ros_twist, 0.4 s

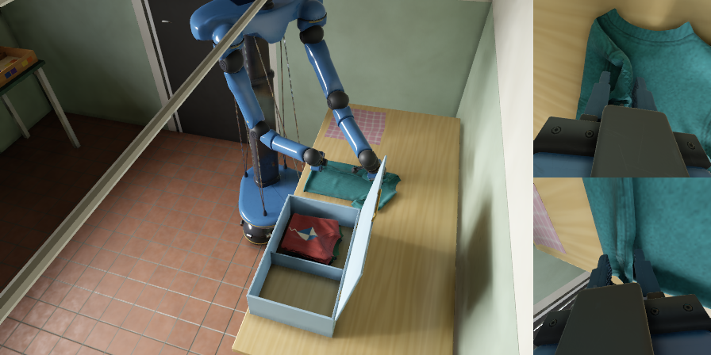R 430 56 33, -38 51 -77, 53 -56 -64, 33. L 668 234 38, -5 50 -87, 65 -64 -41, 33. Base. Camera 1692 -834 1469, -65 30 -70, 47 88 -7

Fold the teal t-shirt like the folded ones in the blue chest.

right_twist: {linear: {x: 0.024, y: -0.022, z: 0.040}, angular: {x: 0.01, y: -0.17, z: -0.06}}
right_gripper: {position: 0.033}
left_twist: {linear: {x: 0.015, y: -0.022, z: 0.044}, angular: {x: 0.00, y: 0.00, z: 0.00}}
left_gripper: {position: 0.037}
cmd_vel: {linear: {x: 0.000, y: 0.000}, angular: {z: 0.000}}
